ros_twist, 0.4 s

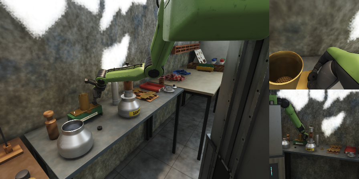R 498 -477 103, 24 9 -97, 35 -94 0, 11, tips 15 28 124, 15 64 125, 7 44 71, -10 40 63. Base. Camera 170 320 480, 8 -94 -34, -100 -7 -2

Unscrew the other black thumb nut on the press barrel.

twist: {linear: {x: 0.002, y: 0.001, z: 0.005}, angular: {x: -0.17, y: 0.38, z: 0.35}}
gripper: {position: 0.000}
thumb: {thumb_x: 0.000, thumb_y: 0.002, thumb_z: 0.000}
index: {index_x: 0.000, index_y: -0.003, index_z: 0.000}
middle: {middle_x: 0.000, middle_y: 0.000, middle_z: -0.007}
ring: {ring_x: 0.000, ring_y: 0.000, ring_z: -0.009}
cmd_vel: {linear: {x: 0.000, y: 0.000}, angular: {z: 0.000}}
